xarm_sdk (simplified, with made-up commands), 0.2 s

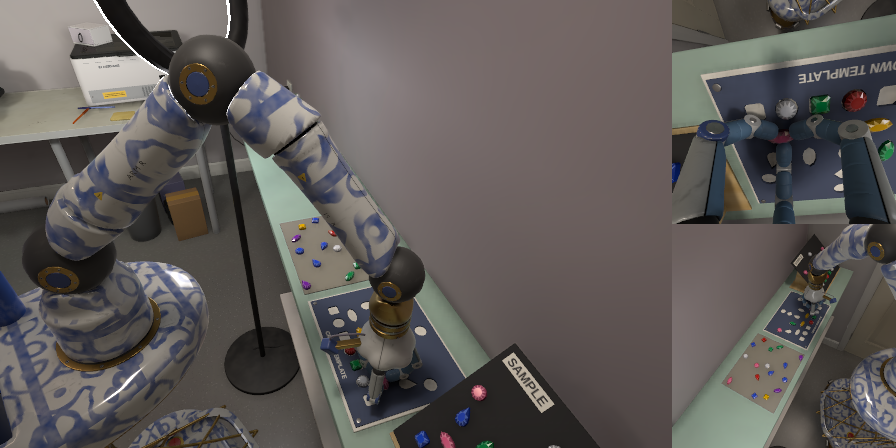R 361 -349 846, -1 0 -100, 89 45 -1, 16, tips 0 -16 132, 14 7 132, -14 8 132. Base. Camera 43 -568 1467, 55 58 -60, 73 -68 1
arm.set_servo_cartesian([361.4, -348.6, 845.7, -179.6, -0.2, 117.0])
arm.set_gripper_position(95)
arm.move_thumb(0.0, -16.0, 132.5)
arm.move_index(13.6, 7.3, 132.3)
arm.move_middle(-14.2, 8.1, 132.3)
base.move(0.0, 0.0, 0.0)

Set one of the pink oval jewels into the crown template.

arm.set_servo_cartesian([361.6, -348.6, 844.2, -179.6, -0.2, 117.0])
arm.set_gripper_position(6)
arm.move_thumb(0.0, -13.0, 130.5)
arm.move_index(10.6, 6.3, 130.3)
arm.move_middle(-9.2, 4.1, 129.3)
base.move(0.1, 0.0, 0.0)
